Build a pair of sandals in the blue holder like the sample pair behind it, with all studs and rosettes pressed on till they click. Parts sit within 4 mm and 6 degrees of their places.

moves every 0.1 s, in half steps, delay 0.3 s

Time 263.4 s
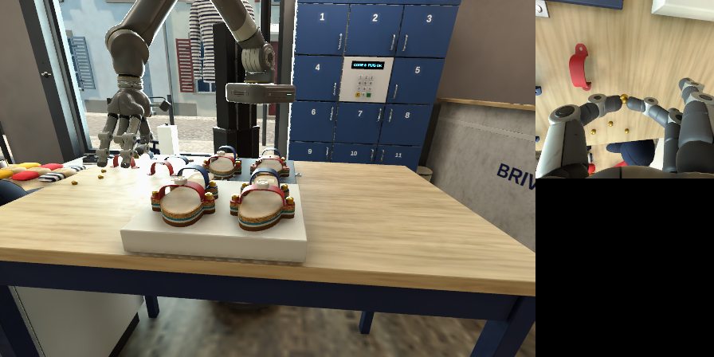C521 R413548419499599486495486401006t500484658i530597676m500513660r470594677e448409488

R597490538
R600490540
R600492540
R598492540
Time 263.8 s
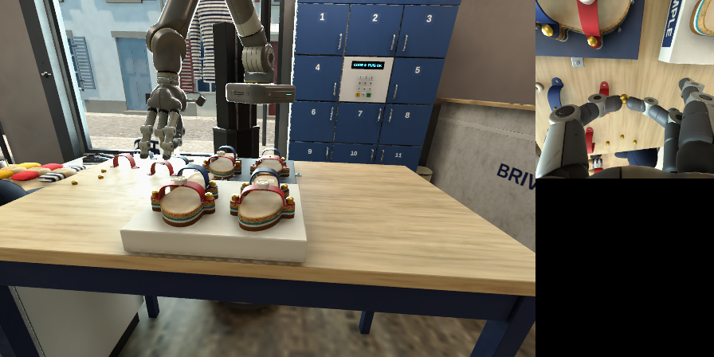C521 R435546427499599486495485401006t500484658i530597676m500513660r470594677e460399493

R598490540
R598490540
R600494540
R600500540
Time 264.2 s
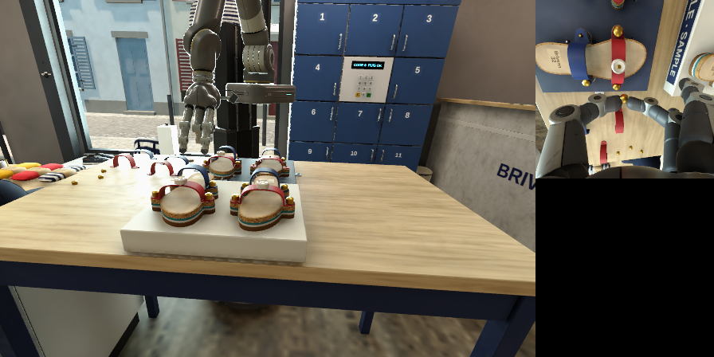C521 R457544437499599486494486401006t500484658i530597676m500513660r470594677e473392498

R595504539
R583512534
R566522529502502498500
R541530517
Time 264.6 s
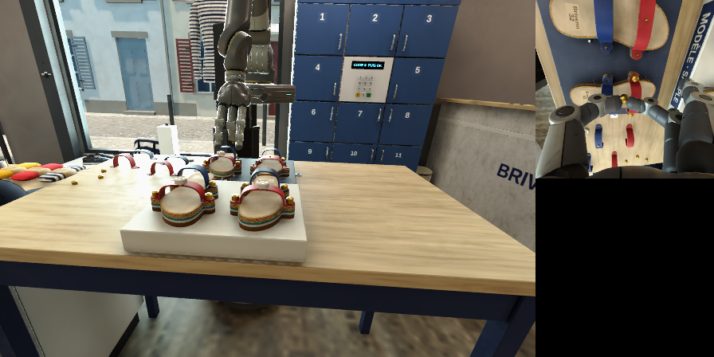C521 R479543445499599486495486401006t500484658i530597676m500513660r470594677e485388503

R519530507
R506518504500500500500
R502506502
hold
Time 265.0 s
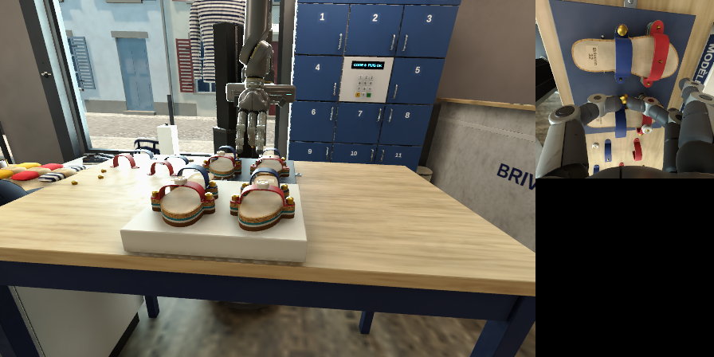C521 R489549450499599486493486401006t500484658i530597676m500513660r470594677e491390499

hold
hold
hold
hold
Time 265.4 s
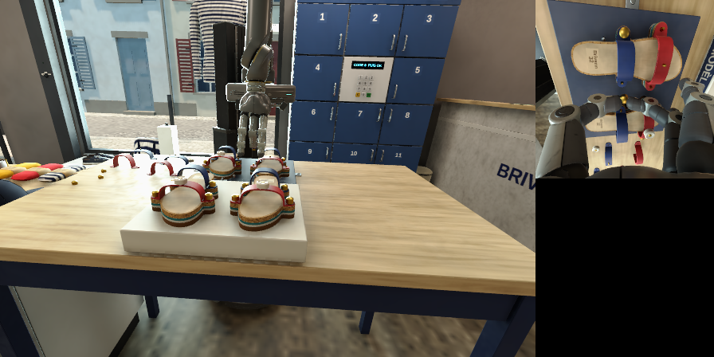C521 R489550450499599486493486401006t500484658i530597676m500513660r470594677e491391498

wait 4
R512518501
R524534500
R520534500
R510524499
